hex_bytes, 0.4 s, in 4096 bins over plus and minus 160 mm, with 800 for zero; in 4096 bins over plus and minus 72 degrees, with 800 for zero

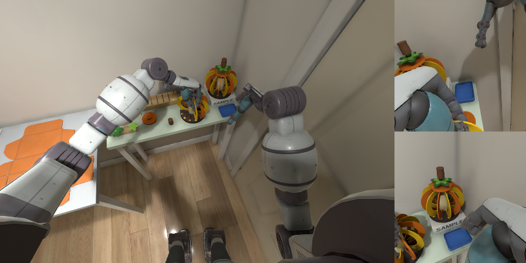R 164 546 433, -47 88 9, 41 12 91, 119, tips 21 -14 152, 30 130 154, 6 130 155. L -13 620 520, 20 95 -24, -86 5 -51, 0, tips 23 -50 152, 26 -67 154, 9 -56 79. Base. Camera 757, 0 86 51, 100 0 0

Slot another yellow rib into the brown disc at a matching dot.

80080080080080080000080080080080080080080080080079F7FB84C7FA8377FBFEC8087F48017F97FD810800800800800800800
